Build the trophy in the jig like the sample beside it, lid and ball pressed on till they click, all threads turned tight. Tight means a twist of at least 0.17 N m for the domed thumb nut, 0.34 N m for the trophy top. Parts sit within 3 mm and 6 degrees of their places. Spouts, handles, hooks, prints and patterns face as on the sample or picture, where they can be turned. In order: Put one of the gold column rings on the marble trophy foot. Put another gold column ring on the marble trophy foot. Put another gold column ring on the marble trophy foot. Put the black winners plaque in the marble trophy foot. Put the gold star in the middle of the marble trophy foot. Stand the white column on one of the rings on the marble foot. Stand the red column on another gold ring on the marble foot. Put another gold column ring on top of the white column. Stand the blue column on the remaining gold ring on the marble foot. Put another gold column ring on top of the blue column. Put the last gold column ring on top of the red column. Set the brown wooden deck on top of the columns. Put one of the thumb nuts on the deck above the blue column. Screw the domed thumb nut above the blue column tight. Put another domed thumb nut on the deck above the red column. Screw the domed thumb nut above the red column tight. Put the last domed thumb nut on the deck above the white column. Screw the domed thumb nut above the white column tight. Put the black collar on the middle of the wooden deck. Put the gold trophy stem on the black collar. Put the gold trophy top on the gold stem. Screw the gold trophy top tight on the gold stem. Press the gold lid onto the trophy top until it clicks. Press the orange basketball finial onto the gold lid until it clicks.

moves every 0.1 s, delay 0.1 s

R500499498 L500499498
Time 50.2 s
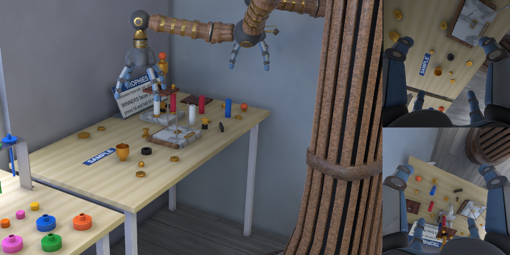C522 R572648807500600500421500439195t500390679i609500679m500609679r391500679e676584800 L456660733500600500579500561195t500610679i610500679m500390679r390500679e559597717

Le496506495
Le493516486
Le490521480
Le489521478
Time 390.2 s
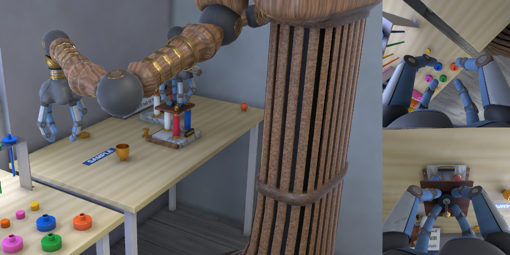C522 R492680761501600499402501478044t500469678i532500679m500532678r469500679e578596817 L407657612500600500563500578069t500545679i544500679m500456679r456500679e466596526

R501473500t500498500r498500500e497484503
R499461500r498500500e494477503
R490457501499500498500m500501500e487478501
R479461503497500497500e476481496
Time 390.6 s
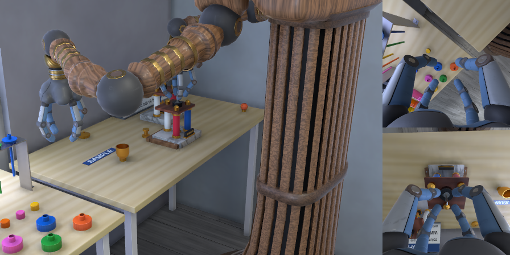C522 R491667761501600499402501478047t500466679i534500679m500533678r467500679e576588818 L407657612500600500563500578069t500545679i544500679m500456679r456500679e466596526

R465472505496499495500e463485491
R455485506496498494500t500499500e455493486
R450496506496498494500e450498481
R452504505496498494500e451502478
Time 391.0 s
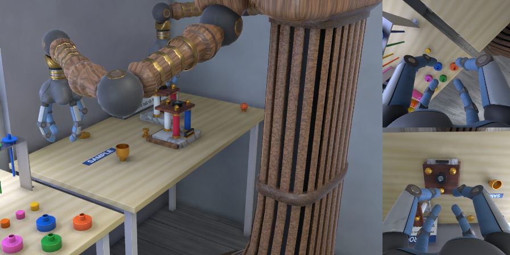C522 R474657763510599493403508476048t500466678i534500679m500534678r466500679e558584812 L407657612500600500563500578069t500545679i544500679m500456679r456500679e466596526

R460515505497498495500e458508478
R470526504498499497500e467513480
R482533503499500499500
R493536502
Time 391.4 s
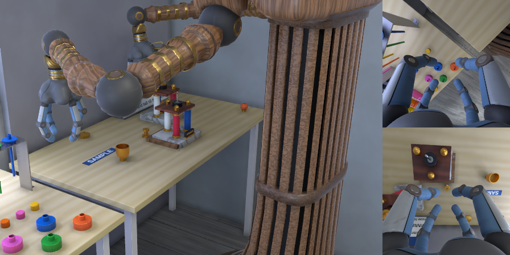C522 R458665764518598489405514473048t500466678i534500679m500534678r466500679e544588804 L407657612500600500563500578069t500545679i544500679m500456679r456500679e466596526

R499537502501500501500
R501536501e495518493
R502535500e497516494
R502535500e498516494
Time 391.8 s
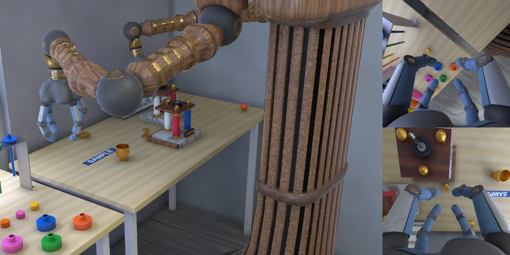C522 R456681764518598489405514473048t500466678i534500679m500534678r466500679e543596801 L407657612500600500563500578069t500545679i544500679m500456679r456500679e466596526

R501534500
R501534500
R502534500
R502533500
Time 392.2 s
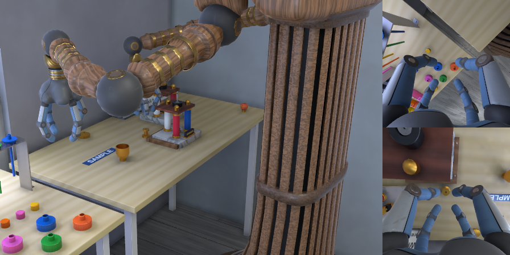C522 R456696764518598489405514473048t500466678i534500679m500534678r466500679e543605798 L407657612500600500563500578069t500545679i544500679m500456679r456500679e466596526

R501525500e495512492
R501516500e496505495
R501507500e497503497
R502502500
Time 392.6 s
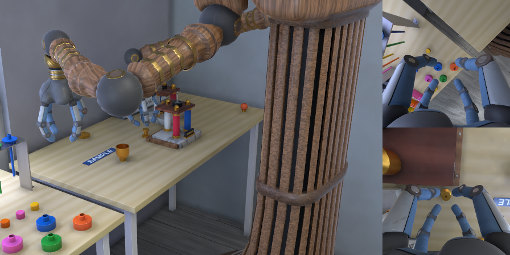C522 R456706764518598489405514473048t500466678i534500679m500534678r466500679e542608796 L407657612500600500563500578069t500545679i544500679m500456679r456500679e466596526

hold
hold
hold
hold
hold
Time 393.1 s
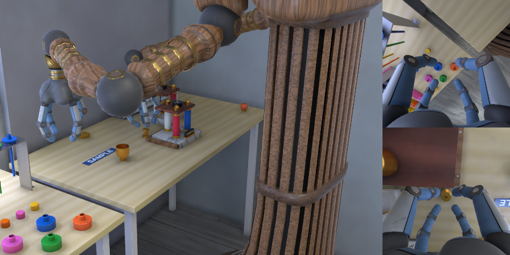C522 R456707764517598489405514473048t500466678i534500679m500534678r466500679e542608797 L407657612500600500563500578069t500545679i544500679m500456679r456500679e466596526

R501503500t500504500i496500500m500496500r505500500
R501508500
R502513500t500504500i496500500
R502514500t500503499i495500498m500496499r505500498
R501512500t500508496i487500494m500488495r513500494
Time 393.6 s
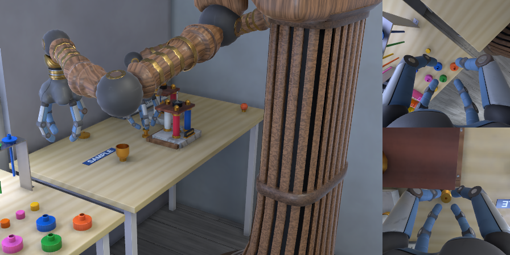C522 R456711764517598489405514473040t500470678i530500679m500530678r471500679e542611795 L407657612500600500563500578069t500545679i544500679m500456679r456500679e466596526

R501508499t500501500i499500500m500499500r502500500
Rt500504499i494500498m500494498r506500498
Rt500507497i490501495m500490495r511500495
Rt500497501i505501502m500504502r494500502
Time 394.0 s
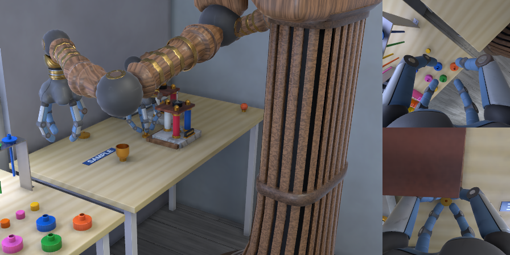C522 R456714764517598489405514473029t500475677i523500676m500523676r477500676e541613794 L407657612500600500563500578069t500545679i544500679m500456679r456500679e466596526

Rt500494503i508501504m500508504r491500503
Rt500496503i504500503m500505503r497500502
Rt500504498i493500497m500494497r508500497
Rt500510495i484500492m500485493r517500493
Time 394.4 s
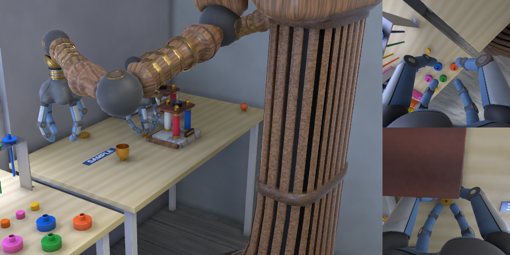C522 R456714764517598489405514473036t500471679i528500679m500528678r473500678e541613794 L407657612500600500563500578069t500545679i544500679m500456679r456500679e466596526

Rt500504501i497500501m500497501r502500501
Rt500495502i504500502m500506503r496500502
Rt500500499i496500498m500499499r504500498
Rt500506496i489500494m500491494r511500494
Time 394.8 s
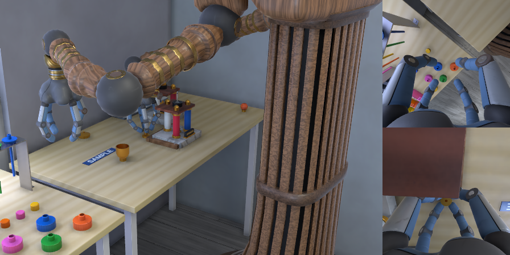C522 R456714764517598489405514473031t500474678i525500678m500524678r476500678e541613794 L407657612500600500563500578069t500545679i544500679m500456679r456500679e466596526

Rt500512495i483500492m500483492r517500492
Rm500487494
hold
Rm499488494
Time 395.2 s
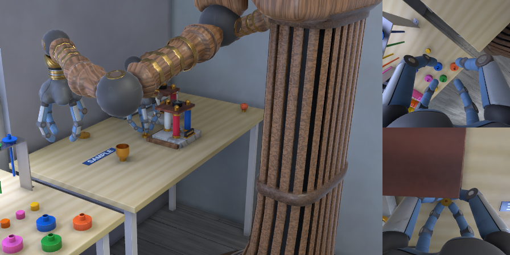C522 R456714764517598489405514473023t500478677i522499677m501521676r479500677e541613794 L407657612500600500563500578069t500545679i544500679m500456679r456500679e466596526

R501495500i485501492
R502487500
R502475501e498487505
R502464501e500481508
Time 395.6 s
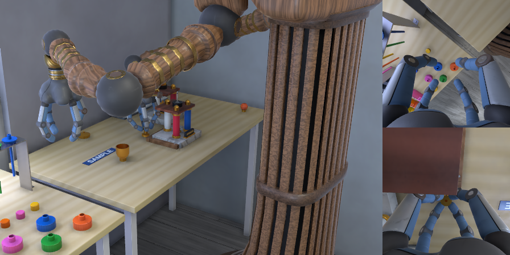C522 R456710764517598489405514473023t500478677i522500677m500521676r479500677e542610796 L407657612500600500563500578069t500545679i544500679m500456679r456500679e466596526

R502455500e500478509
R503452499e501477509
R508450499499498499500e504476510
R514452499499496499500e509477512
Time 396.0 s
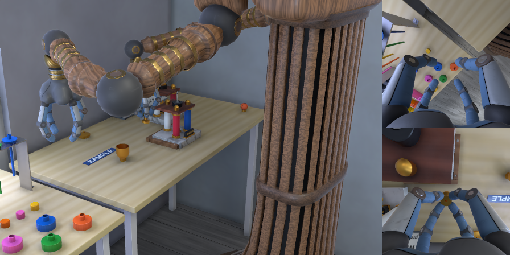C522 R457691764517598489405513473023t500478677i522500677m500521676r479500677e544599801 L407657612500600500563500578069t500545679i544500679m500456679r456500679e466596526

R522455498500494500500e511479513
R528459497500492499500e516480514
R533462496499491499500e518480514
R536465496499490499500m500488494r516499491
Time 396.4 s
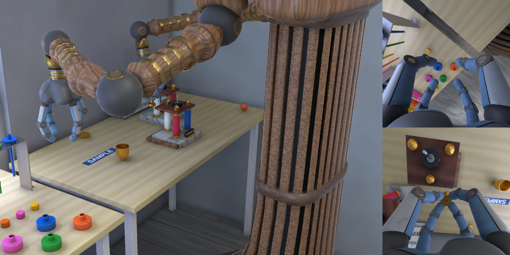C522 R467672763518598491408513464023t500478677i522500677m500521676r479500677e553590809 L407657612500600500563500578069t500545679i544500679m500456679r456500679e466596526

R538466496499490499500
R538467496499490499500
R535472496500490499500
R531478497500491499500e515487507
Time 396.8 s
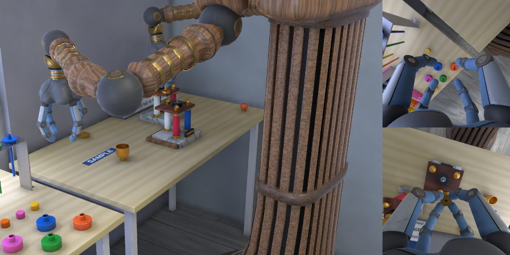C522 R483657762518598494414513450023t500478677i522500677m501520676r479500677e563583814 L407657612500600500563500578069t500545679i544500679m500456679r456500679e466596526

R523489497499493499500e511491505
R516500498499496499500
R509508499
R503510500500499499500
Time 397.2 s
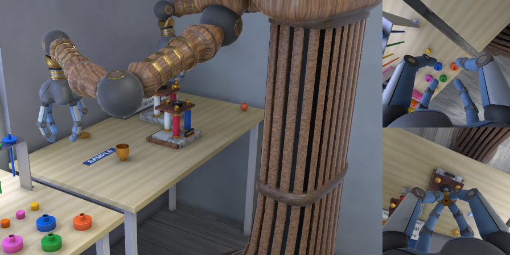C522 R491654761519598496419513443023t500478677i522500677m501520676r479500677e568581816 L407657612500600500563500578069t500545679i544500679m500456679r456500679e466596526

R501507500
hold
hold
hold
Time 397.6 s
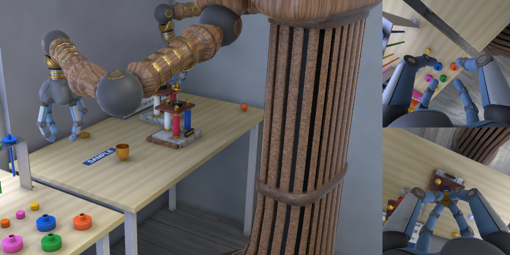C522 R491657760520598496420514442023t500478677i522500677m501520676r479500677e567582816 L407657612500600500563500578069t500545679i544500679m500456679r456500679e466596526

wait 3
R501500500
R500502500501500498500
R500503500502500497500
R500504500503500497500
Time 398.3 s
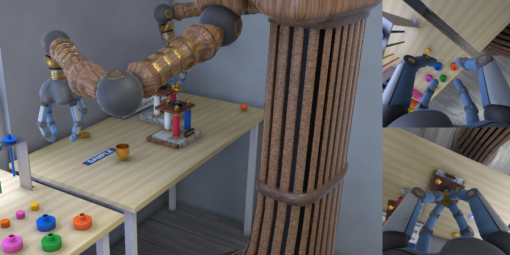C522 R491658761522597497420516443023t500478677i522500677m501520676r479500677e565582815 L407657612500600500563500578069t500545679i544500679m500456679r456500679e466596526

R500505500503500497500
R501505500i484502492m499489495r516500492
R501505500
R502504500
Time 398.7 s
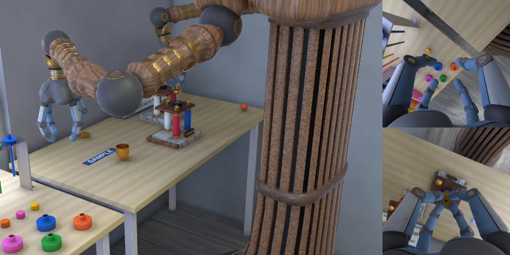C522 R491660761526597500420521443023t500478677i522500677m500521676r479500677e562583814 L407657612500600500563500578069t500545679i544500679m500456679r456500679e466596526

R502502500
hold
hold
R501503500
